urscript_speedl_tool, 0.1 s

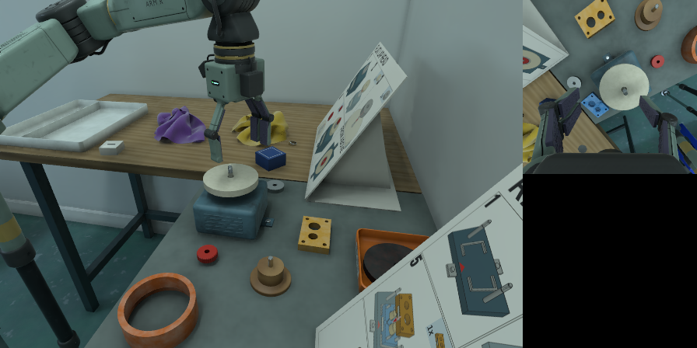R -42 238 518, 0 100 0, -70 0 -72, 94. Base. Camera 1185, -1 50 87, 100 1 0

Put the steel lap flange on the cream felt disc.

speedl(in_tool([0.004, -0.225, 0.009, -0.01, 0.00, -0.68]), a=5)
rq_move(132)
set_base([0.000, 0.000, 0.00])
